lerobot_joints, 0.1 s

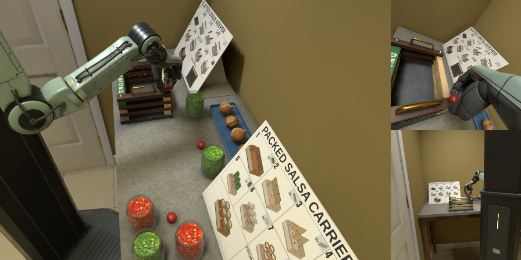R joints -59 -2 114 17 -79 -26, 246 431 140, 0 0 -100, 4 100 0, 19, tips 19 36 148, 31 74 150, 8 74 149, -13 52 67. Torso joints 828. Base. Camera 674 -303 711, -28 68 -68, 91 40 2
{"j1.pos": -59.5, "j2.pos": -1.5, "j3.pos": 113.8, "j4.pos": 16.9, "j5.pos": -79.1, "j6.pos": -26.2, "grip.pos": 16, "thumb_x.pos": 19.4, "thumb_y.pos": 36.1, "thumb_z.pos": 148.2, "index_x.pos": 30.8, "index_y.pos": 74.3, "index_z.pos": 149.6, "middle_x.pos": 7.9, "middle_y.pos": 74.1, "middle_z.pos": 149.0, "ring_x.pos": -13.4, "ring_y.pos": 52.2, "ring_z.pos": 67.3, "t1.pos": 828.2, "forward.pos": 0.0, "left.pos": 0.0, "turn_left.pos": 0.0}

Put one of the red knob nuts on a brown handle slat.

{"j1.pos": -59.5, "j2.pos": -1.5, "j3.pos": 113.8, "j4.pos": 16.9, "j5.pos": -79.0, "j6.pos": -26.3, "grip.pos": 18, "thumb_x.pos": 19.4, "thumb_y.pos": 34.9, "thumb_z.pos": 148.3, "index_x.pos": 30.8, "index_y.pos": 75.5, "index_z.pos": 149.6, "middle_x.pos": 7.9, "middle_y.pos": 75.2, "middle_z.pos": 149.1, "ring_x.pos": -13.3, "ring_y.pos": 52.0, "ring_z.pos": 67.6, "t1.pos": 828.3, "forward.pos": 0.3, "left.pos": 0.0, "turn_left.pos": 0.0}
